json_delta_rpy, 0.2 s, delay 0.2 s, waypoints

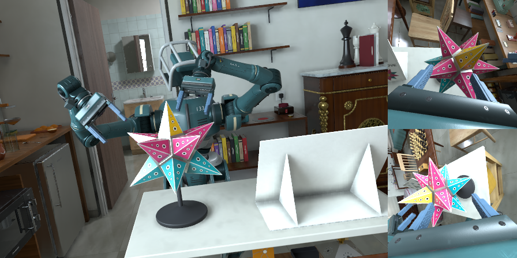R 562 -241 328, 25 64 -73, 6 -76 -65, 89. L 516 24 356, 59 -33 -74, -31 -93 17, 89. Base. Camera 1589 21 512, -98 0 -21, 2 99 -12

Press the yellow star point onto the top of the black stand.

{"right": {"position": {"x": 0.2, "y": 0.2, "z": -0.5}, "rotation": {"roll": -0.4, "pitch": -0.3, "yaw": 0.5}}, "left": {"position": {"x": -45.1, "y": 103.1, "z": 15.4}, "rotation": {"roll": 0.8, "pitch": -0.8, "yaw": 1.2}}, "base": {"forward": 0.0, "left": -0.1, "turn_left": 0.0}}
